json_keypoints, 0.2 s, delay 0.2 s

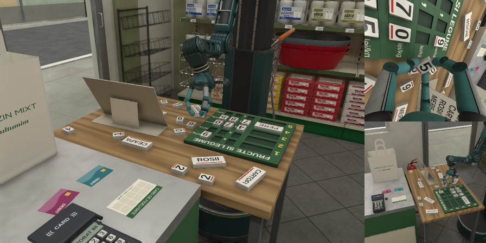R 485 139 66, 46 26 -85, 89 -14 44, 32, tips 0 -24 153, 23 13 153, -20 12 152. Base. Camera 1302 751 500, -69 -59 -42, -65 76 0
{"arm": {"points": [429.4, 107.5, 167.5, 462.0, 142.5, 54.4, 508.4, 135.0, 77.5], "thumb": [0.0, -23.7, 152.7], "index": [22.7, 13.1, 152.6], "middle": [-20.4, 11.8, 152.4]}, "base": [0.0, 0.0, 0.000]}

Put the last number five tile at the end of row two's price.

{"arm": {"points": [471.4, 184.1, 177.0, 474.3, 203.1, 57.0, 504.5, 180.6, 60.1], "thumb": [0.0, -20.7, 151.7], "index": [22.9, 13.5, 152.5], "middle": [-15.8, 9.0, 150.5]}, "base": [0.3, 0.0, 0.000]}
